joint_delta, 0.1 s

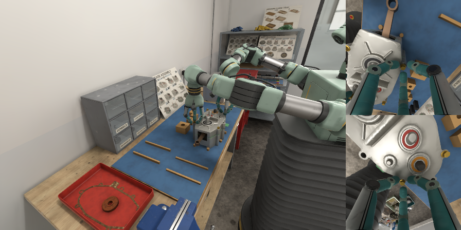R joints 113 24 -104 105 -100 96 -50, 460 -77 133, 0 0 -100, 12 -99 0, 21, tips 0 -18 146, 16 10 147, -16 9 147. L joints 105 9 -102 60 -107 108 52, 606 58 133, 0 0 -100, 79 61 0, 21, tips 0 19 147, 16 -9 147, -16 -9 147. Torso joints 354. Base. Camera 461 789 567, 30 -83 -47, -95 -31 -6

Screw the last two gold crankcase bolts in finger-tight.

R513496483499517484127501t500500500i500500500m500500500 L490503524503471518869499t500500500i500500500m500500500 B500500500
